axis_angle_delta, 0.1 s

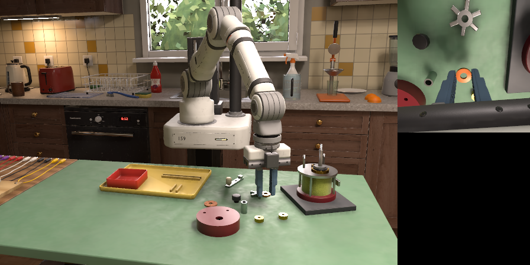R 638 283 50, 0 0 -100, -33 94 0, 24. Base. Camera 1568 271 438, -96 -17 -24, -17 99 -2

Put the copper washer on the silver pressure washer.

position: -0.5 1.2 6.2; rotation: -0.55 0.79 -0.27 0.1; gripper: 0.0
base: 0.0 0.0 0.0
